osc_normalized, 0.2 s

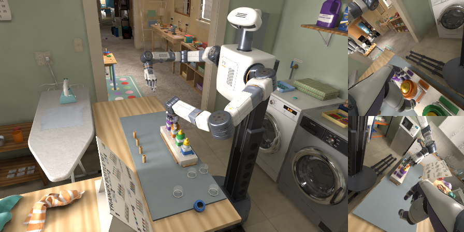R 450 -386 227, 0 1 -100, 0 100 1, 16, tips 15 25 124, 15 69 126, 6 43 74, -10 40 66, -22 39 59. L 411 -43 128, -1 1 -100, 37 93 1, 58, tips 15 -10 125, 24 -83 125, 6 -83 126, -10 -41 66, -21 -40 59. Base. Camera 850 1027 866, -32 -80 -50, -94 35 4

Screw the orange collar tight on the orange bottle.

[0.000, 0.000, 0.000, 0.000, 0.000, 0.000, 0.68, 0.000, 0.000, 0.000, 0.000, 0.000, 0.000, 0.000, 0.000, 0.000, 0.000, 0.000, 0.000, 0.000, 0.000, 0.000, -0.004, -0.007, 0.002, 0.003, -0.001, 0.538, -0.21, 0.000, 0.000, 0.000, 0.000, 0.000, 0.000, 0.000, 0.000, 0.000, 0.000, 0.000, 0.000, 0.000, 0.000, 0.000, 0.000, 0.000, 0.000]
